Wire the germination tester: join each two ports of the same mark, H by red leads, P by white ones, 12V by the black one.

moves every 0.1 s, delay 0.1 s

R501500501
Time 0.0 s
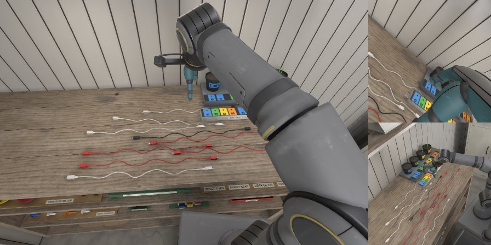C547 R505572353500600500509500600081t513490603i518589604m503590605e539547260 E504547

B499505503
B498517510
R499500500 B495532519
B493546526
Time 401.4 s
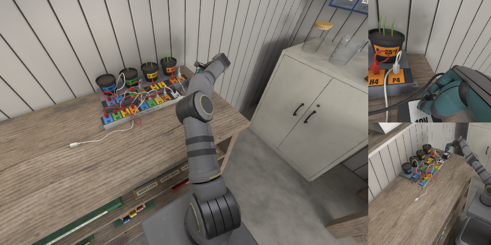C549 R516625436451587509517500599000t513530605i513548606m505537559e507581333 E470549

R496501500m500500497
R496502500m500500498
R497503501m500500498
R498505501
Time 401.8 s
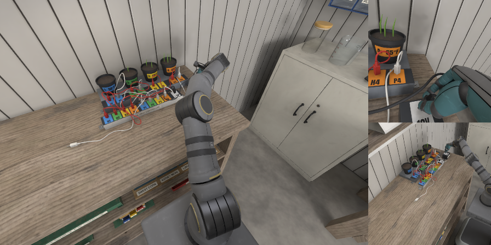C549 R515624436451587509517500599000t512530604i513548606m505537556e506581333 E470549

Rm500500498
hold
hold
R498503500
R497501500
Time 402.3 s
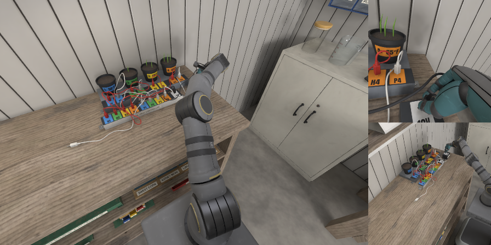C548 R515625436451587509517499599000t512530604i513548606m505537554e506581333 E470549

R496501501
R496501501
R496502501
R496503501
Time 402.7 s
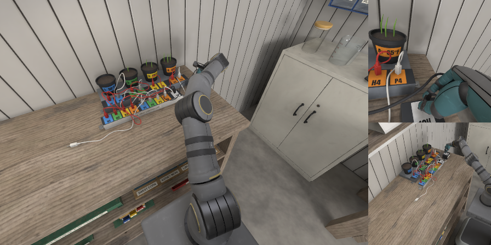C549 R515625436451587509517500599000t512530604i513548606m505537554e506581333 E470549

R496504501
R497506501
hold
hold
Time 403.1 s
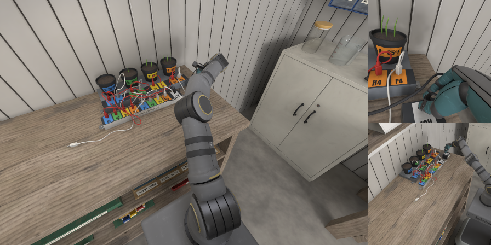C548 R514625436452587509517499598000t512530604i513548606m505537554e506581333 E470549

hold
R497507500t504529485i506470483m500501499
R497509500t505530484i507469482
R496511500
R497512500t505530484
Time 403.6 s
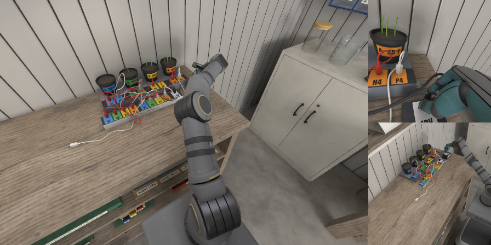C548 R514625436451587509517499598000t512531604i513548606m505538553e505581333 E470549

R497514500
R498514500
hold
hold
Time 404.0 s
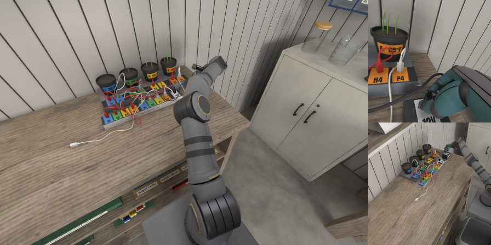C548 R514627436451587509517499599000t513531604i513549606m505538552e505582333 E470549

R499503501
R499500501
R499499501
hold
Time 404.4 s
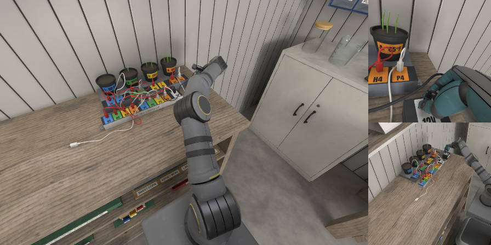C549 R514627436451587509517499599000t512531604i513548606m505538552e505582333 E470549

R499500501
hold
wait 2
R500499500t503522490i504477488m500499502
Rt501505498i501495497m500500504
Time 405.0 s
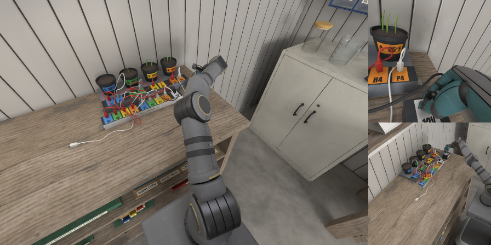C549 R514627436451587509517500598000t512531604i513548606m505538552e505582333 E470549

Rt501492500i500507499m500499508
R500498500t501490501i499509500m500499505
R502496500t501490500i499509500m500500505
R507492499t500494500m500500504
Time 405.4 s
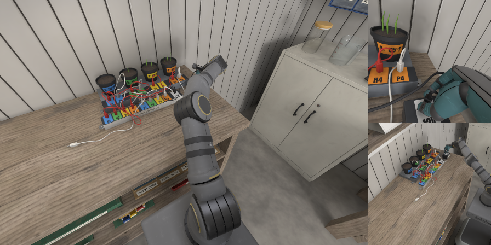C549 R514627436451587509517500599007t513526604i513553605m505537558e505581333 E470549

R512485499t500499500m500500505
R519471498m499500505
R523460497m499500504
R520458497i500499500
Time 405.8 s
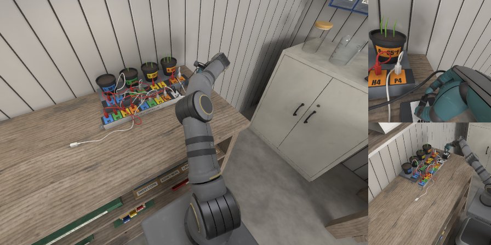C549 R516623435451587508517500599015t513521604i513559605m505536563e507581333 E470549

R511463495m500501502
R495465490
R478467482500499500500m500501499
R461471473500497501500i500499500m500500497
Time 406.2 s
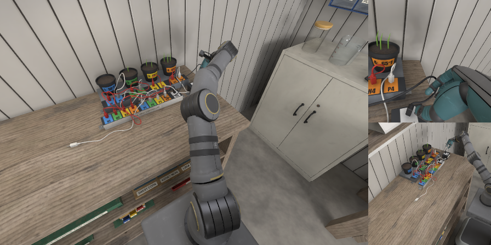C549 R520611434451587509517500598014t513521605i513558605m505537565e510578332 E470549

R451478465500496501500m500500498
R445487460500495502500m500500498
R442494457499494502500
R441499457499493502500
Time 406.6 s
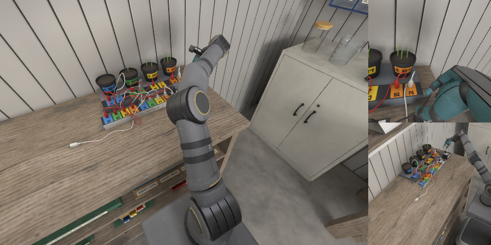C549 R506603425450586508514499599013t513521605i513557605m505537563e500568322 E470549

R441500457499493502500
R441501457499493502500
R441500457499493502500
R441501458499492502500
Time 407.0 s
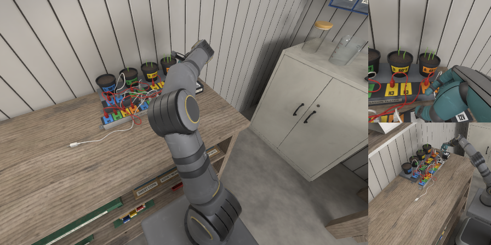C549 R488603411448585504507500600013t513521605i513557605m505537562e494560307 E470549

R441500458499492502500e497486461
R441500458499493502500
R441500458500493502500
R441500457500493502500
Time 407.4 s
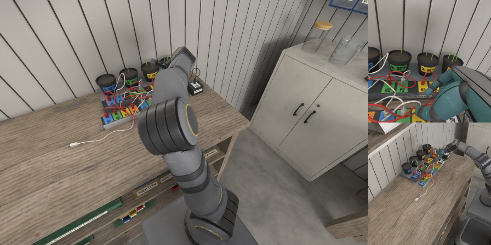C549 R469603398446584499499500600013t513521605i513557605m505537562e492555295 E470549

R441500457500493502500
R440500457499493502500
R440501458499493502500e493500475
R440502458499493502500e482506474
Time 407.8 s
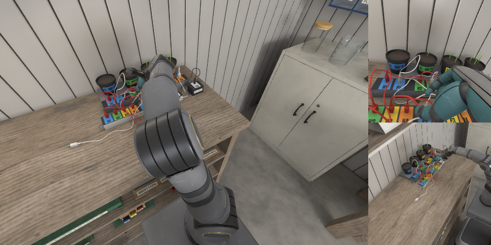C549 R450603385444583495492500600013t513521605i513557605m505537562e493552285 E470549

R441506458499493502500e473511472
R441513457500493502500e474513474
R441521458500492502500
R441531458500493503500
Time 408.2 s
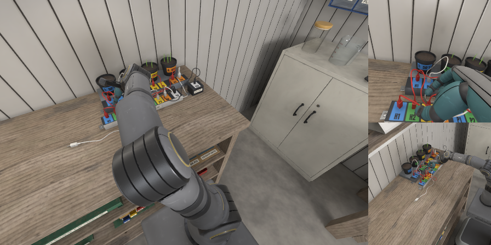C549 R431605372444582491485501599013t513521605i513557605m505537562e487554277 E470549

R441538458499493503500
R442543459499493503500
R445545461500493502500
R453543466500493502500
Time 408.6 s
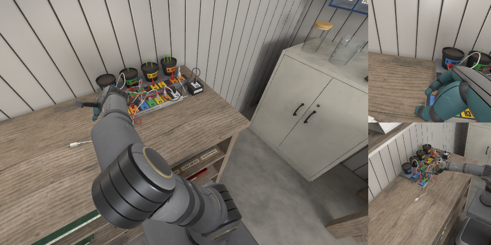C548 R412615358442580486477500597013t513521605i513557605m505537562e481558273 E470549

R463539473500494502500
R476530482
R487521490499497501500
R494511496
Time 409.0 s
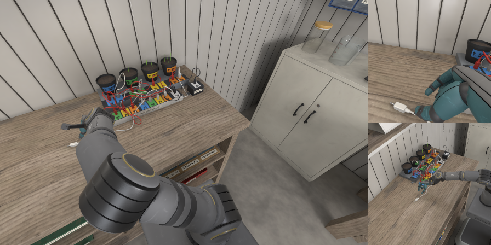C549 R399628349442579482470500595013t513521605i513557605m505537562e476562272 E470549

hold
hold
hold
hold
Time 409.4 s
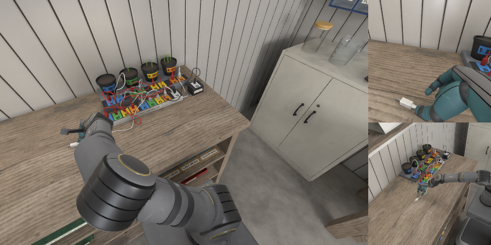C549 R397631348442579481469500595013t513521605i513557605m505537562e474563273 E470549

R494506499497500508500e494505503
R487513498494500517500e487512504
R482519497492500524500e478521505
R481520499492500526500e475527504
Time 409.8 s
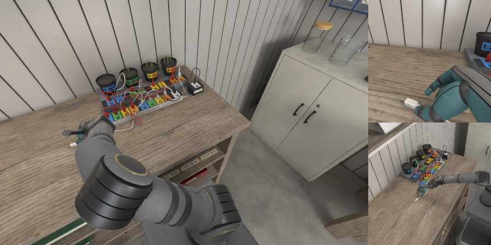C548 R394633347435572478469501595013t513521605i513557605m505537562e473565273 E470549

R486518500495501520500e478525503
R493516501e484520501
R498513502
R500510501
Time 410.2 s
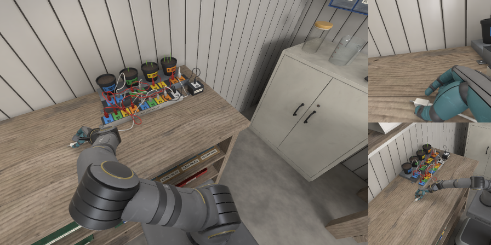C549 R389638346422557474469500595013t513521605i513557605m505537562e466572275 E470549

hold
hold
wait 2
Rt500505500i500496500
hold
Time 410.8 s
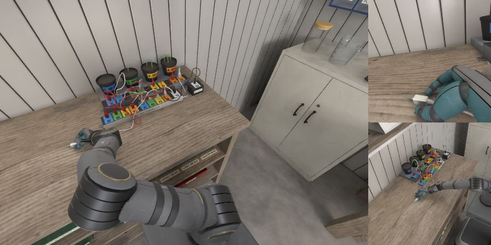C549 R389640346421556475469500595013t513521605i513557605m505537562e464574275 E470549

Ri500496500
Rt499505500i500496500
Rt499504500i500496500
Rt499505500i500496500
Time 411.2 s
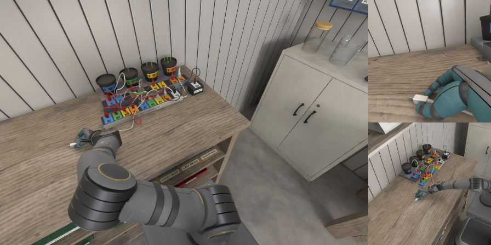C549 R389640346421556475469500595006t513526605i513553605m505537562e464574275 E470549

Rt499505500i500496500
Rt500502500i500499500
Rt500508497i501492497m500500499
Rt501516494i503485494m501500497
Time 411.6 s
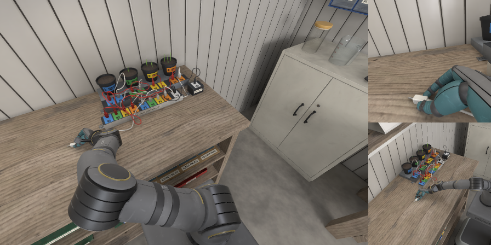C548 R389640346421556475469500595003t513529605i513551606m505537562e464574275 E470549

Rt501514494i503486494
Rt500508497i501493497m500500497
R501500501m500500497e504494507
Re511485520
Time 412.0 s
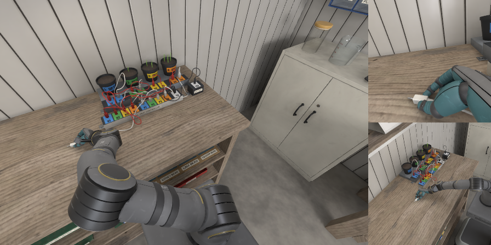C549 R389640346421556475469500595001t513530604i514550605m505537559e464574275 E470549

Ri501492498m500500497e519478531
Re523476537
Rt500509497i502491497m500500498e525479539
Rt500511496i502489496m500500498e525483538
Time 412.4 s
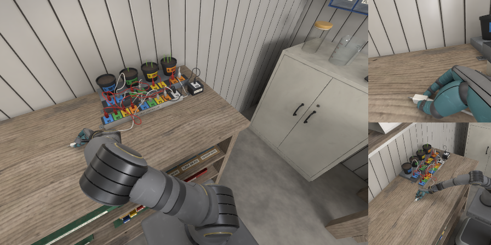C548 R389641346421556475469500595001t514530604i513550605m505537556e469569282 E470549

R500499500500499500500t500513495i502487495m500500498e524487536
Rt500515494i502486494m500500498e523491534
Rt499513495i501488495m500501498e522494533
Rt499511496i501490496e522496532
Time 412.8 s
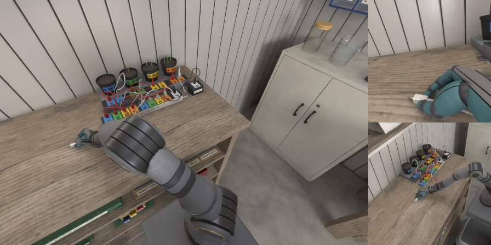C549 R389641346421556475469500595000t514530604i514549605m505537554e477564293 E470549

Rt499509497i501492497e521498531
Rt500511497i502490497e521500530
Rt500513496i502487496e520502530
Rt500511496i502489496e520504529
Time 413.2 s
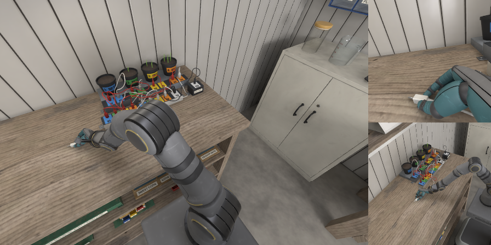C549 R389641346421556475469500595001t514530604i514550605m505538552e483563303 E470549

Rt500513495i502487495e520506529
Rt500515494i502485494e520508528
Rt500517493i502484493e520510528
Rt501518492i504482492e520512528
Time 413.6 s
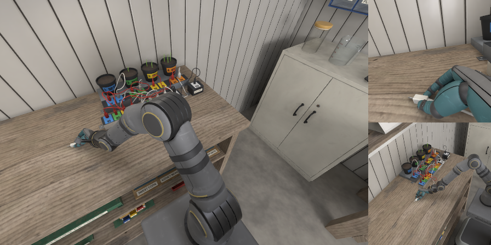C549 R389641346421556475469500595001t514530604i513549605m505538552e489564312 E470549

R500499500e520514527
R500494501t501518493e516509519
R501487501e512500507
R506474500502498498500t500514495i502486495e512485490
